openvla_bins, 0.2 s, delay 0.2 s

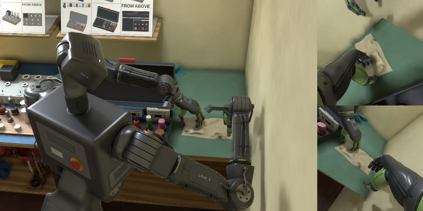R 268 84 1485, 4 77 64, 4 -64 77, 47, tips 14 16 125, 21 78 126, 4 78 126, -13 79 122, -28 81 110. L 138 80 1663, 6 78 63, -99 -4 14, 43, tips 15 -17 124, 21 -75 125, 4 -75 125, -13 -72 122, -28 -74 109. Base. Camera 1953, -4 -77 -63

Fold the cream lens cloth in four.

128 128 128 128 128 128 125 128 128 128 128 128 128 128 128 128 128 128 128 128 128 128 129 128 128 128 128 128 59 128 126 128 128 130 128 128 130 128 128 130 128 128 130 128 128 128 128
